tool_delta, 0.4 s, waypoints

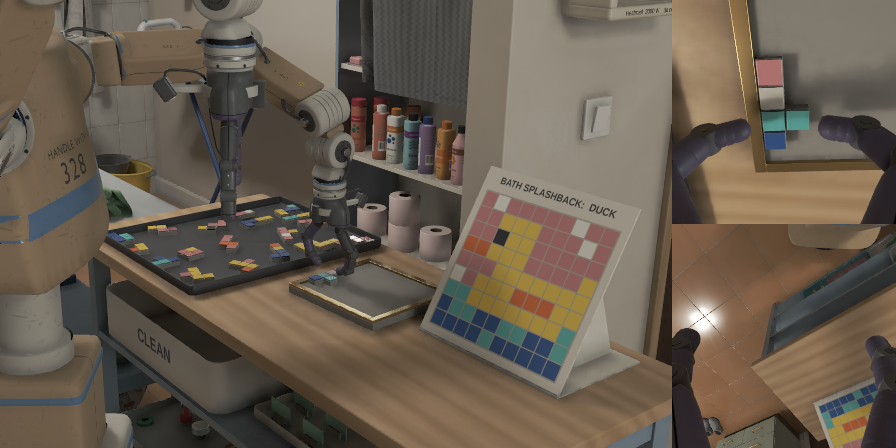R -120 330 1112, 0 100 0, -4 0 100, 126, tips 0 -74 146, 0 74 147. L -5 650 1679, 0 100 1, 66 1 -75, 47, tips 0 32 130, 0 -31 131. Base. Camera 688, 0 32 95, 100 -1 0

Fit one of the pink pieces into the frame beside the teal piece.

R500499500i500500500 L497434459500499480501t500500500i500500500 B500500500
